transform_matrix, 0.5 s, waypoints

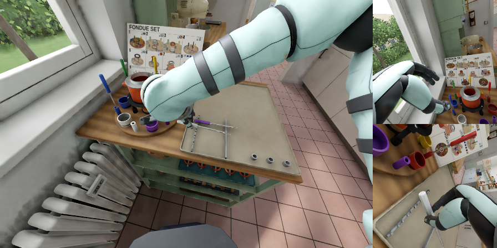R 467 -63 107, -12 -33 -94, 96 -26 -3, 1, tips 12 30 104, 13 50 105, 5 37 53. L 396 226 486, 36 -42 -83, -92 -33 -23, 45, tips 12 -10 104, 20 -67 105, 6 -68 105. Base. Head -6 36. Camera 197 -8 426, 64 -9 -76, -11 -99 3
right matrix: 0.238 0.964 -0.116 0.467 0.906 -0.264 -0.330 -0.063 -0.349 -0.027 -0.937 0.107; gripper: 0.001; thumb: 0.012 0.030 0.104; index: 0.013 0.050 0.105; middle: 0.005 0.037 0.053
left matrix: 0.177 -0.917 0.358 0.396 -0.847 -0.327 -0.419 0.226 0.501 -0.229 -0.834 0.486; gripper: 0.045; thumb: 0.012 -0.010 0.104; index: 0.020 -0.067 0.105; middle: 0.006 -0.068 0.105
base: 0.000 0.000 0.000
head: -0.111 0.634

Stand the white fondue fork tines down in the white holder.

right matrix: 0.133 0.990 -0.034 0.495 0.963 -0.122 0.241 0.029 0.235 -0.065 -0.970 0.201; gripper: 0.000; thumb: 0.014 0.042 0.100; index: 0.015 0.038 0.101
left matrix: 0.178 -0.917 0.357 0.396 -0.848 -0.327 -0.418 0.226 0.500 -0.228 -0.836 0.486
